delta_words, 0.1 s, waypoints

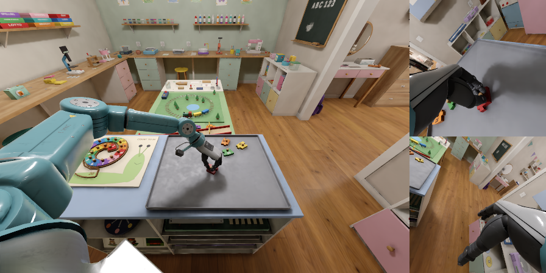R 521 177 -139, 0 100 0, 49 0 87, 96, tips 15 -12 123, 21 106 124, 4 106 125. L 28 496 371, 0 100 0, -98 0 18, 4, tips 15 -35 125, 24 -53 126, 6 -55 126. Base. Head 29 41. Camera 529, 0 65 76, 100 0 0

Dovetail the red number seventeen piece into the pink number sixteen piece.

R left 1 down 1 near 1 tipaway 0 L left 1 down 1 close 4t501491497i499504499m500504499 B500500500
